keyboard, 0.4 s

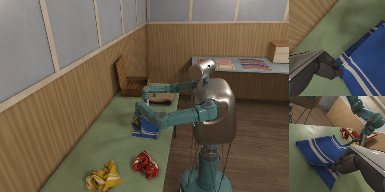R -13 978 1678, -5 99 -10, -4 -10 -99, 0, tips 10 46 123, 20 38 120, 5 57 128. L -72 979 1445, 37 93 -9, 90 -38 -20, 0, tips 17 -38 125, 22 -51 126, 5 -43 123. Base. Camera 1040, -1 43 90, 100 3 0

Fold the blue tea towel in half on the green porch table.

R> a15 f12 w3 i1 L> a15 f12 w3
